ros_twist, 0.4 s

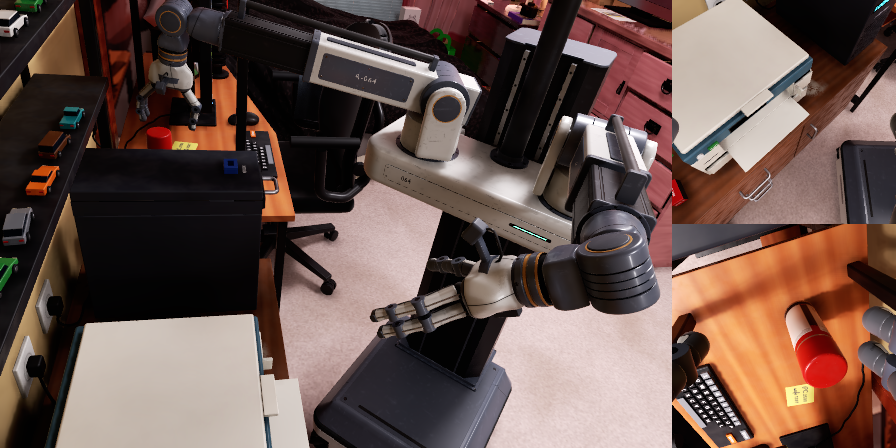R 352 -697 279, 0 -16 -99, 54 -83 14, 92, tips 0 -55 146, 12 54 146, -12 54 146. L 606 49 382, 0 -79 -61, -100 1 -1, 126, tips 0 75 145, 12 -74 147, -12 -74 147. Camera 1106 187 832, -72 -38 -58, -55 83 13

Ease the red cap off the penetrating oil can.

right_twist: {linear: {x: -0.064, y: -0.131, z: -0.068}, angular: {x: -0.17, y: 0.54, z: 0.36}}
right_gripper: {position: 0.092}
right_thumb: {thumb_x: 0.000, thumb_y: 0.000, thumb_z: 0.000}
right_index: {index_x: 0.000, index_y: 0.000, index_z: 0.000}
right_middle: {middle_x: 0.000, middle_y: 0.000, middle_z: 0.000}
left_twist: {linear: {x: 0.000, y: 0.000, z: 0.000}, angular: {x: 0.00, y: 0.00, z: 0.00}}
left_gripper: {position: 0.126}
left_thumb: {thumb_x: 0.000, thumb_y: 0.000, thumb_z: 0.000}
left_index: {index_x: 0.000, index_y: 0.000, index_z: 0.000}
left_middle: {middle_x: 0.000, middle_y: 0.000, middle_z: 0.000}
